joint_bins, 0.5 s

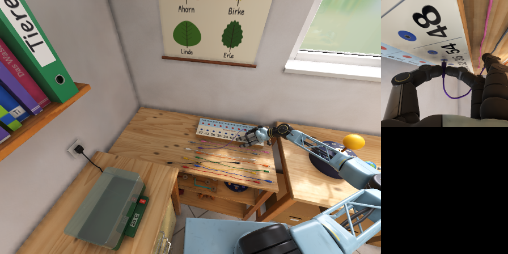R joints 72 92 72 93 127 -35 34, 804 -169 64, 46 59 -66, -79 61 0, 4, tips 0 -16 158, 30 95 177, 0 12 161, -30 94 176. Torso joints 560. Base. Camera 21 207 933, 70 4 -72, 5 -100 0

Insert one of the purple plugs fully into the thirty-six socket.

128 128 128 128 128 128 128 13 128 115 135 128 128 128 128 148 141 128 128 128 128 128 128 128
